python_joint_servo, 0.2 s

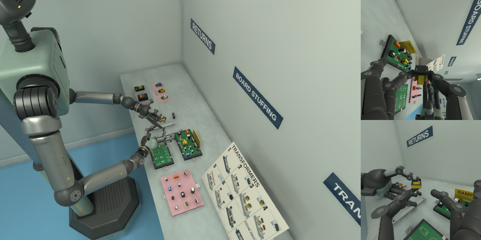R joints -6 33 -37 91 -2 27 115, 498 -77 158, 70 72 2, 72 -70 -6, 41, tips 0 -30 145, 23 103 129, 0 29 147, -23 103 129. L joints -10 2 -8 93 -35 -5 163, 538 1 153, 72 -67 -20, -2 -31 95, 21, tips 0 21 144, 23 -77 145, 0 -18 147, -23 -77 145. Torso joints 908. Base. Camera 346 -901 1125, 22 64 -73, 94 -33 0
right.servo_j([-0.106, 0.583, -0.639, 1.595, -0.029, 0.468, 2.008])
right.gripper.move(0.041)
right.move_thumb(0.000, -0.030, 0.145)
right.move_index(0.023, 0.103, 0.129)
right.move_middle(0.000, 0.029, 0.147)
right.move_ring(-0.023, 0.103, 0.129)
left.servo_j([-0.173, 0.041, -0.131, 1.619, -0.605, -0.087, 2.844])
left.gripper.move(0.021)
left.move_thumb(0.000, 0.021, 0.144)
left.move_index(0.023, -0.077, 0.145)
left.move_middle(0.000, -0.018, 0.147)
left.move_ring(-0.023, -0.077, 0.145)
torso.move(0.908)
base.move(0.000, 0.000, 0.000)

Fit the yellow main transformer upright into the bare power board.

right.servo_j([-0.051, 0.537, -0.669, 1.467, -0.030, 0.644, 1.957])
right.move_index(0.023, 0.102, 0.129)
right.move_ring(-0.023, 0.102, 0.129)
left.servo_j([-0.165, -0.052, -0.015, 1.509, -0.737, 0.059, 2.908])
left.gripper.move(0.007)
left.move_thumb(0.000, 0.012, 0.142)
left.move_middle(0.000, -0.005, 0.141)
